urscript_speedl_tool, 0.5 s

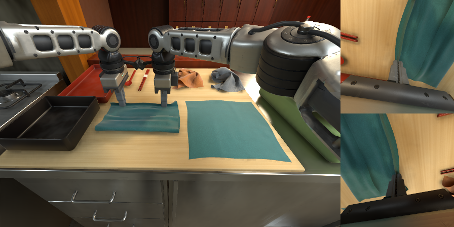R -21 302 420, 0 100 0, 3 0 100, 2. L -173 302 425, 0 100 0, -3 0 -100, 2. Base. Head 0 40. Camera 315, 0 64 77, 100 0 0

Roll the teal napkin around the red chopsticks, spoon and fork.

speedl(in_tool([0.000, -0.024, -0.056, -0.07, 0.00, 0.00]), a=5) # right
rq_move(248) # right
speedl(in_tool([-0.001, 0.024, -0.055, 0.05, 0.00, 0.00]), a=5) # left
rq_move(248) # left
set_base([0.000, 0.000, 0.000])
set_head([0.00, 0.00])
